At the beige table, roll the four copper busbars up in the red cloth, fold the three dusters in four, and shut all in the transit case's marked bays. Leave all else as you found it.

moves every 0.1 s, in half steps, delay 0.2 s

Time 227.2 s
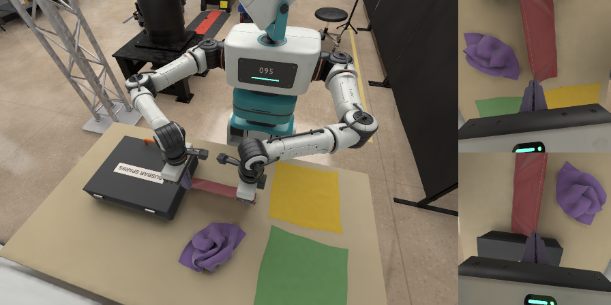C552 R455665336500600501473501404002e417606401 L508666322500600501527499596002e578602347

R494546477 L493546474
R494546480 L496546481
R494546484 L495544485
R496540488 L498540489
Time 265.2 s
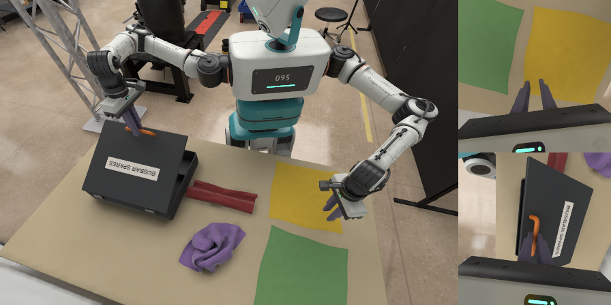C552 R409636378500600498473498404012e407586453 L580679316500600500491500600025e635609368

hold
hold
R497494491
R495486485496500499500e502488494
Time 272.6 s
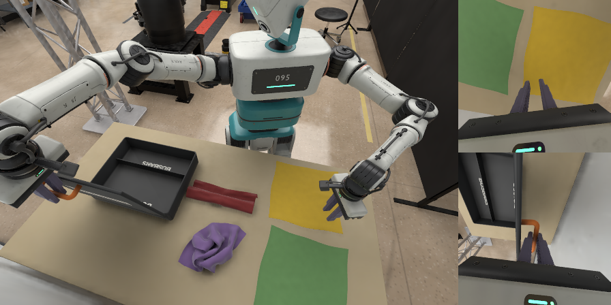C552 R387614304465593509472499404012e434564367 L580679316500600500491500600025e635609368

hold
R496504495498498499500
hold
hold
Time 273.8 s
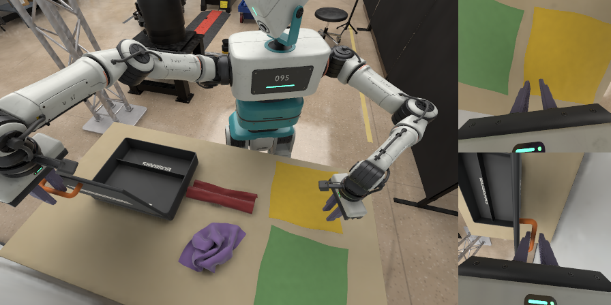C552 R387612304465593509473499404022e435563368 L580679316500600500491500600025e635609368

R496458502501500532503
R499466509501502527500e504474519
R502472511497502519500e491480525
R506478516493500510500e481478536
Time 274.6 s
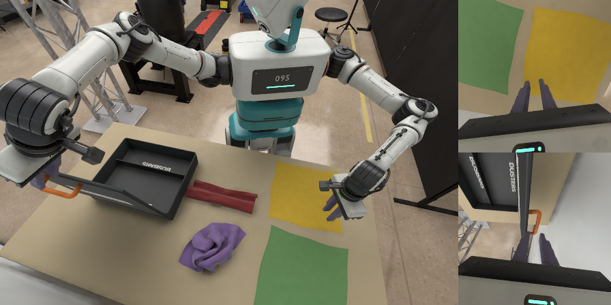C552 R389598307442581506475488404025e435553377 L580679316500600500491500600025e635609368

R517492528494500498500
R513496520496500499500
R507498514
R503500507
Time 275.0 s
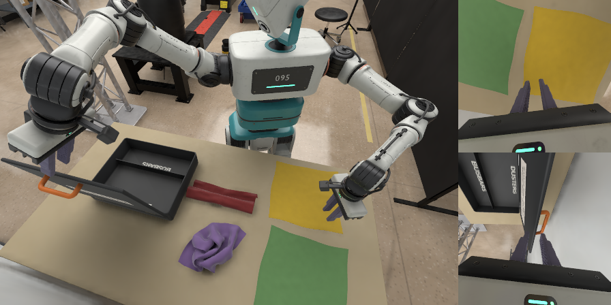C552 R394595314441581499475481405029e430549388 L580679316500600500491500600025e635609368

hold
hold
hold
R505500508
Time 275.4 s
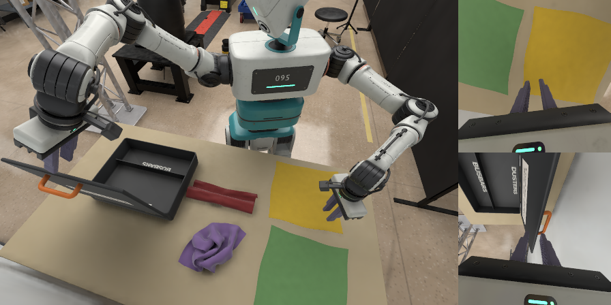C552 R395595315441581499475481405029e429548391 L580679316500600500491500600025e635609368

R509502515497502501503
R516506527496502502500
R523510539496502502506
R530516549496502502500
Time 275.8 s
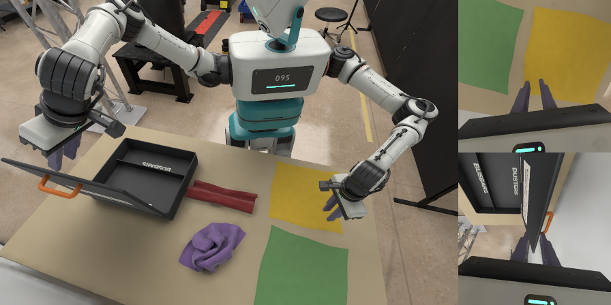C552 R396595318441581498474479406029e428548392 L580679316500600500491500600025e635609368

R538522556498502503503
R540528555498502503500
R541530551499502502500
R541534543500502500500
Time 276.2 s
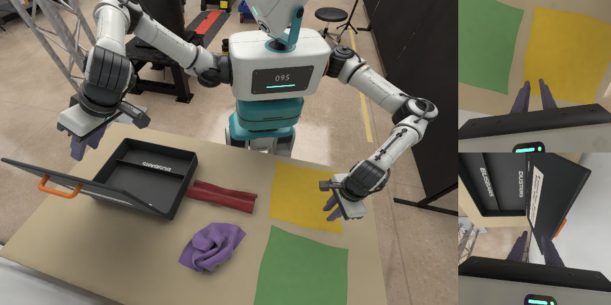C552 R404599329439579496474476406038e424547402 L580679316500600500491500600025e635609368

R540540541502502501505
R542546537
R544550536502502501500
R544554531
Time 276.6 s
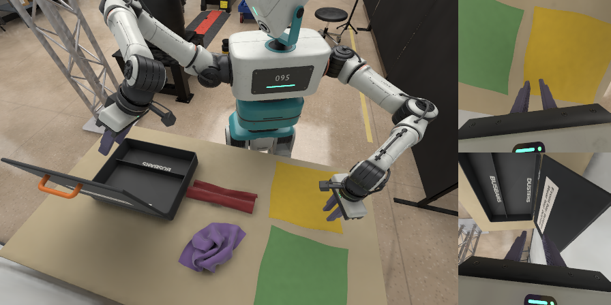C552 R412606337437578496474475407043e423547407 L580679316500600500491500600025e635609368

R545558527502500501505
R544562524
R542564520e506506466
R536558514e497518460
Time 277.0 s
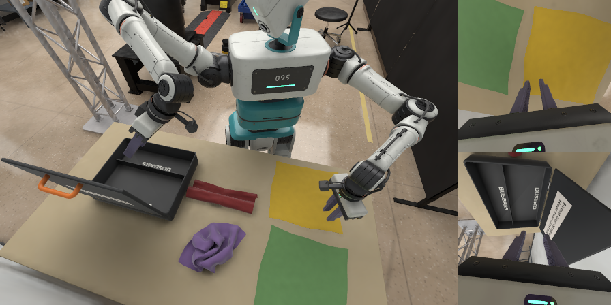C552 R423620345436576497474475407048e424546406 L580679316500600500491500600025e635609368

R528548509e495524461
R518534505e499518473
R511522502501500498500e502508482
Re503502492
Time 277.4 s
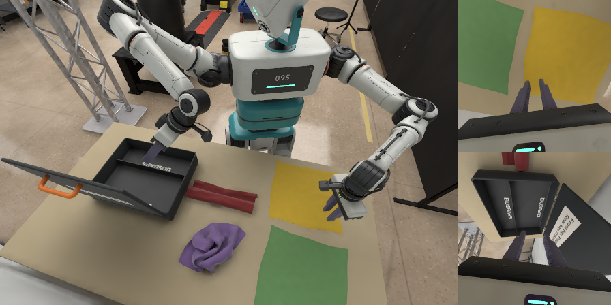C552 R430632348436576498474475407048e424549397 L580679316500600500491500600025e635609368

R503502499500500500500
hold
hold
R506502499499500497503
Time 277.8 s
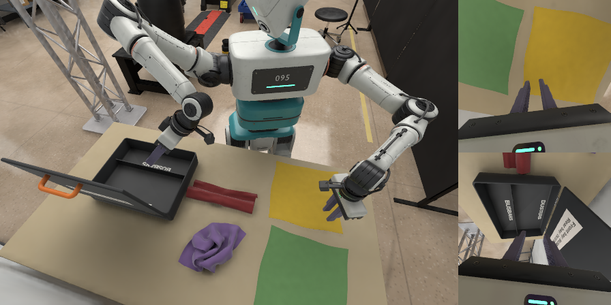C552 R431634348436576498474475407048e425549395 L580679316500600500491500600025e635609368

R517508497502500494504
R530516494502498489500
R543524492501496484506
R558534492501496479500e495520478
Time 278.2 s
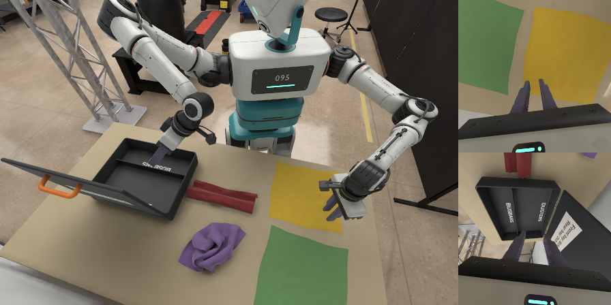C552 R433635347437578498473476407048e425549394 L580679316500600500491500600025e635609368

R567542489502496475503e488536468
R572546485503494473500e488534468
R572548485503494471500
R571552487503496471500
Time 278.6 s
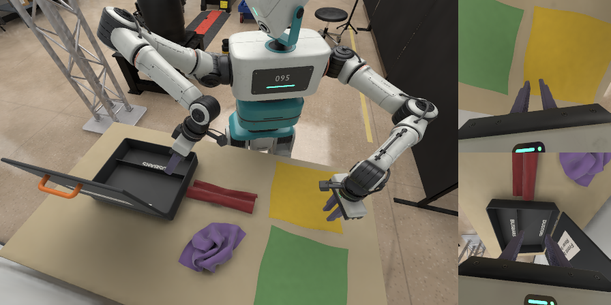C552 R447643345452588497473482405057e424553389 L580679316500600500491500600025e635609368

R571554487503498471505
R573554483502498468500
R573556483501498465503
R570558484501498465500
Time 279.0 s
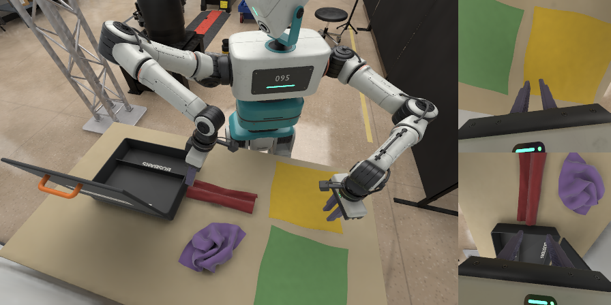C552 R463655341472596498473490404062e425558382 L580679316500600500491500600025e635609368

R566560483501498465500
R554564487502498475500
R537566491500498486500
R522560495
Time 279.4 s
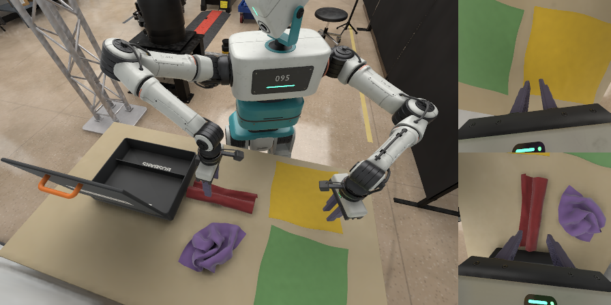C552 R478668338496600500472499404065e424566376 L580679316500600500491500600025e635609368

R509552497499500497500e508524477
R504538498e504520483
R501524498
R500510500
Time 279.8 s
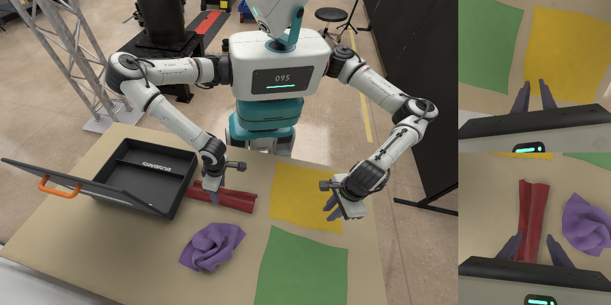C552 R482680337500600500473500404065e427571369 L580679316500600500491500600025e635609368

hold
hold
R500504500
R500510500500500500497
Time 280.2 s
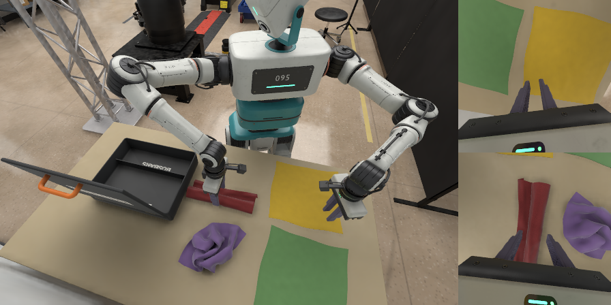C552 R482682337500600500473500404065e428573367 L580679316500600500491500600025e635609368

R500518500
R500524500
R499526502
R500526500
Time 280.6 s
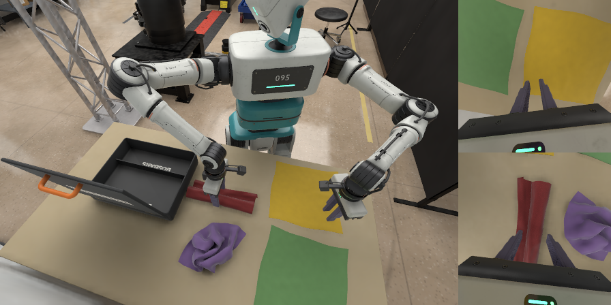C552 R482685337500600500473500404065e428574366 L580679316500600500491500600025e635609368

R501520498
R500512500
hold
R500500500500500500497
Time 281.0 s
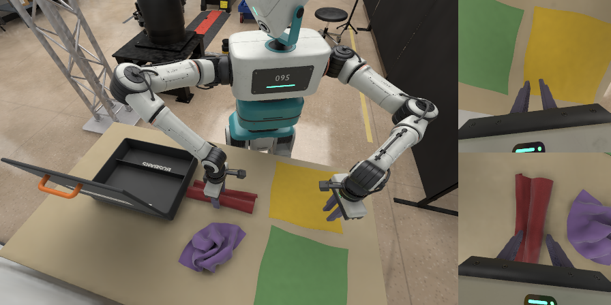C552 R482690337500600500473500404062e430576364 L580679316500600500491500600025e635609368

R500500500
hold
hold
hold
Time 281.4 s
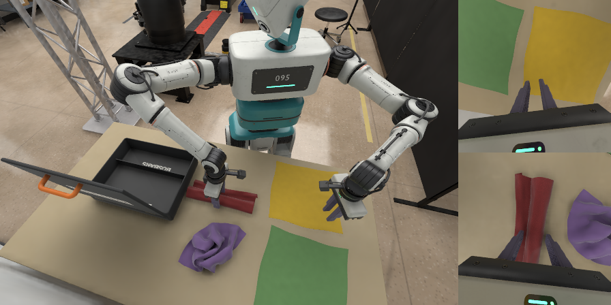C552 R482691337500600500473500404059e430576364 L580679316500600500491500600025e635609368

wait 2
R500504500
hold
R500504500
R500506500
R500506500
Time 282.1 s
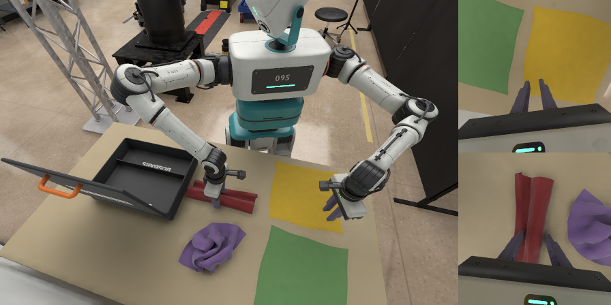C552 R482691337500600500473500404059e430576364 L580679316500600500491500600025e635609368

R500504500
R499504502
R499504502
hold
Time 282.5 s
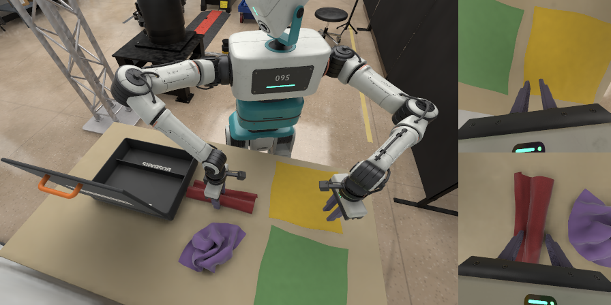C552 R482692337500600500473500404059e431577363 L580679316500600500491500600025e635609368

hold
hold
hold
R500500500500500500494
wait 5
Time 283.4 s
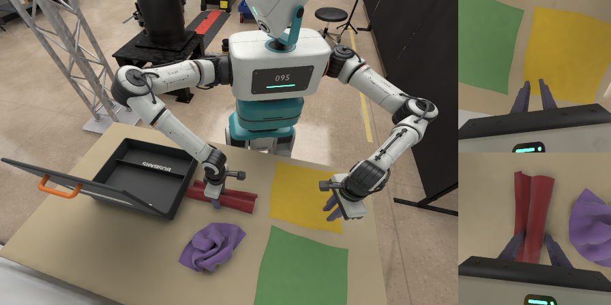C552 R482693337500600500473500404059e431577363 L580679316500600500491500600025e635609368

R500500500500500500494
hold
hold
hold
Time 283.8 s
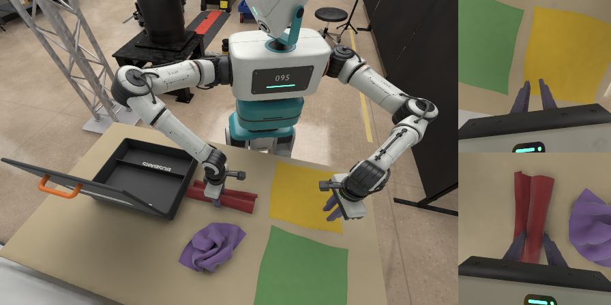C552 R482693337500600500473500404047e431577363 L580679316500600500491500600025e635609368

R500500500500500500493
hold
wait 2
R501500498500500500493
hold
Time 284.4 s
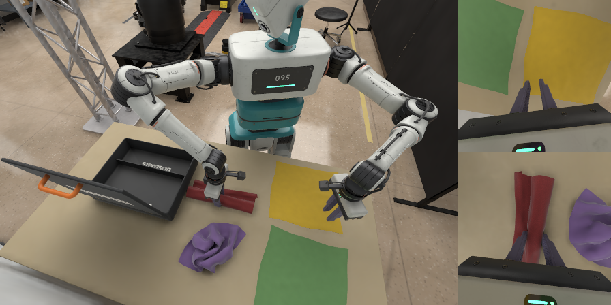C552 R482693337500600500473500404040e431577363 L580679316500600500491500600025e635609368

R500500500
hold
R500500500498500499490
R500500500500500500490
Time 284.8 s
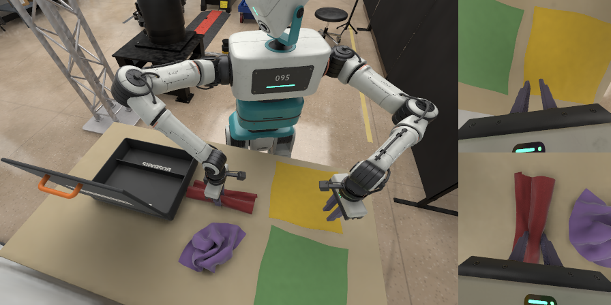C552 R482693337500600500473500404034e431577363 L580679316500600500491500600025e635609368

R500500500500500500490
R500500500500500500490
R500500500500500500490
hold
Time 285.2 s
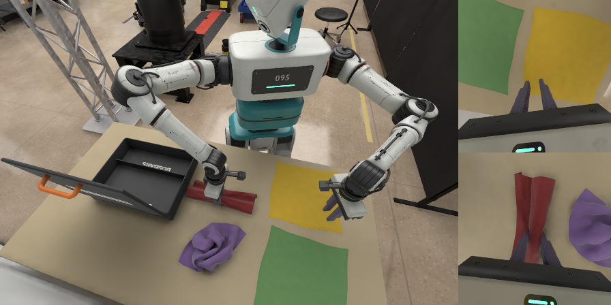C552 R482693337500600500473500404030e431577363 L580679316500600500491500600025e635609368

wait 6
R500498500
R500496500
R500492500
R502486501
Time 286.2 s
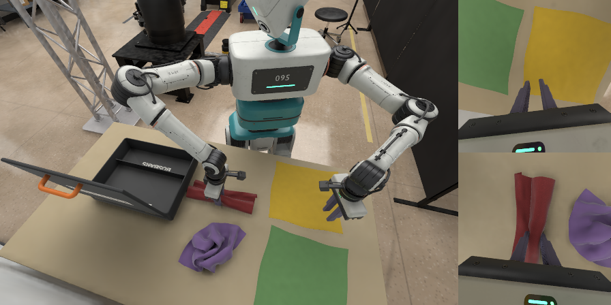C552 R482693337500600500473500404030e431577363 L580679316500600500491500600025e635609368

R502480501
R502476501
R503476499
R503476499
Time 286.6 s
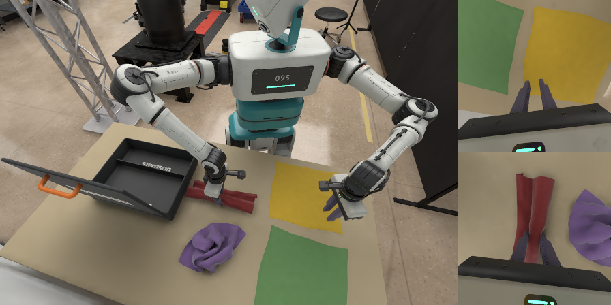C552 R482691337500600501473501404030e430576364 L580679316500600500491500600025e635609368

R502480501
R502478501
R502484501
R503490499
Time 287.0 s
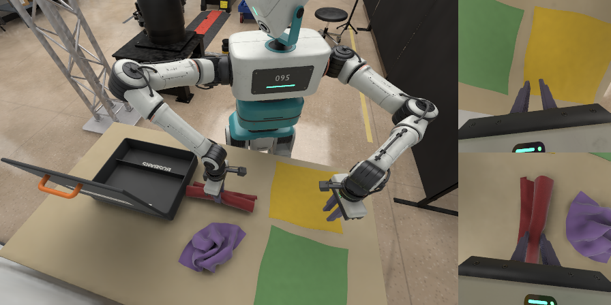C552 R483687337500600500473500404029e429574365 L580679316500600500491500600025e635609368

hold
hold
R500494500
hold
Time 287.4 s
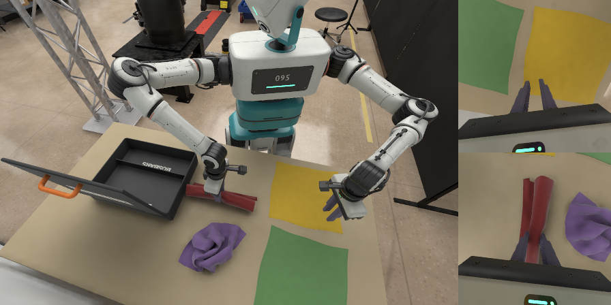C552 R483685337500600500473500404029e429573366 L580679316500600500491500600025e635609368

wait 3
R502496501
Re518478498
Re533460498
Re540456497
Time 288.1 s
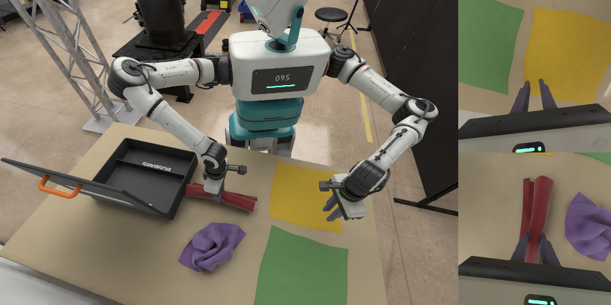C552 R483685337500600500473500404029e429573366 L580679316500600500491500600025e635609368

R500494500e534464499
R500488500e515482503
R502480501e492498509
R503468502e478502515
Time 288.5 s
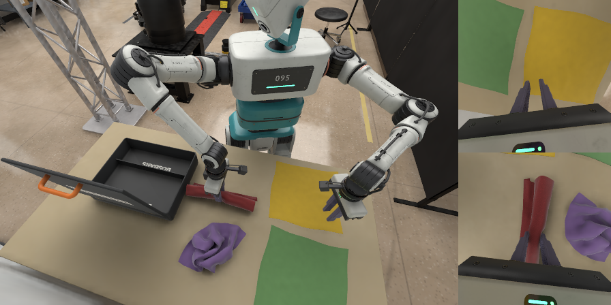C552 R483685337500600500473500404029e437565365 L580679316500600500491500600025e635609368

R504456501e481492518
R505444503e486482525
R503438507
R502436508
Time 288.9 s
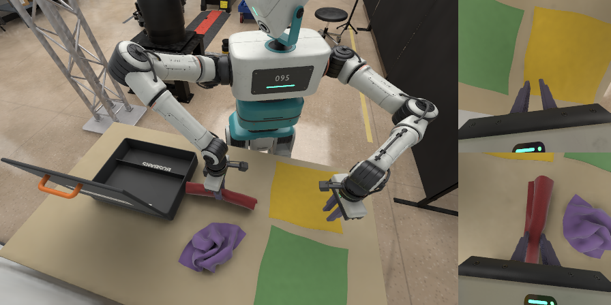C552 R484679337500600500473500404029e434564368 L580679316500600500491500600025e635609368

R498436513
R490432520
R481432526
R475438531
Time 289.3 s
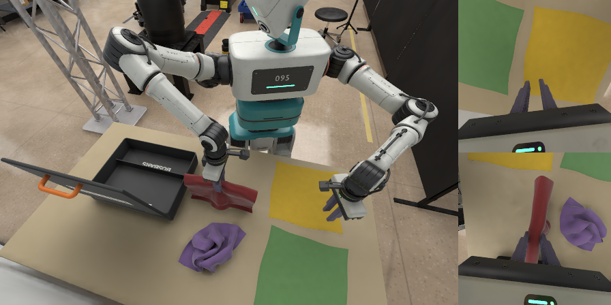C552 R484665339500600500473500404029e430559375 L580679316500600500491500600025e635609368

R470450535
R468468534
R464482534
R461488534
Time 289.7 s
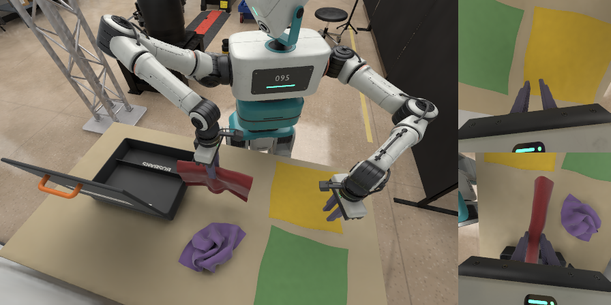C552 R479652346501600500473500404029e422557388 L580679316500600500491500600025e635609368

R458492535
R453494536
R452494538
R453494536e453580550
